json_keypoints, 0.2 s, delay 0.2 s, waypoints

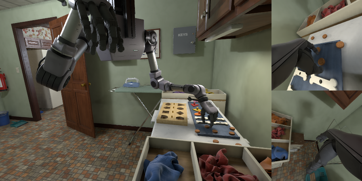R 487 -386 488, 0 0 -100, 100 0 0, 96, tips 15 -12 123, 26 105 124, 5 106 125, -16 106 122, -40 102 103. L 463 305 40, 3 -1 -100, -94 35 -3, 28, tips 15 -16 124, 23 -76 126, 5 -43 74, -11 -40 66, -27 -38 59. Base. Camera 797 -548 460, -75 62 -22, 64 76 -5
{"right": {"points": [486.4, -386.4, 608.2, 428.5, -386.4, 488.2, 544.5, -386.3, 488.3], "thumb": [15.0, -12.1, 123.1], "index": [25.9, 105.4, 124.4], "middle": [5.0, 106.3, 125.3], "ring": [-16.1, 106.2, 121.7], "little": [-39.7, 102.0, 103.2]}, "left": {"points": [459.7, 306.6, 159.7, 440.3, 313.6, 39.0, 485.7, 296.8, 40.4], "thumb": [14.6, -16.4, 124.4], "index": [23.1, -76.2, 125.9], "middle": [5.0, -43.5, 74.1], "ring": [-11.3, -40.0, 65.8], "little": [-27.1, -37.7, 59.3]}, "base": [0.0, 0.0, 0.000]}

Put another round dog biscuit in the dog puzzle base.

{"left": {"points": [458.9, 306.2, 146.4, 445.7, 311.0, 25.9, 480.0, 298.9, 27.1], "thumb": [14.7, -24.4, 124.5], "index": [21.7, -65.8, 125.9], "middle": [5.0, -43.5, 74.2], "ring": [-11.4, -40.0, 65.9], "little": [-27.3, -37.6, 58.5]}, "base": [-0.1, 0.1, 0.000]}
